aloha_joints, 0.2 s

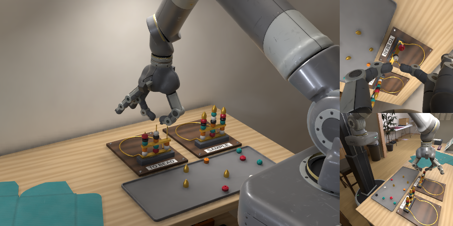R joints -2 54 -21 78 9 58 -59, 717 -126 140, 5 2 -100, 96 28 5, 16, tips 0 -21 158, 30 117 164, 0 18 160, -30 111 167. Torso joints 845. Camera -307 724 782, 68 -60 -42, -65 -76 3
[-0.033, 0.941, -0.372, 1.364, 0.159, 1.013, -1.024, 0.11, 0.000, -0.021, 0.158, 0.030, 0.117, 0.164, 0.000, 0.018, 0.160, -0.030, 0.111, 0.167, 0.845]

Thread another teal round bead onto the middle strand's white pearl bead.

[-0.042, 0.883, -0.427, 1.432, 0.184, 1.018, -0.904, 0.11, 0.000, -0.022, 0.158, 0.030, 0.124, 0.158, 0.000, 0.019, 0.160, -0.030, 0.121, 0.160, 0.845]
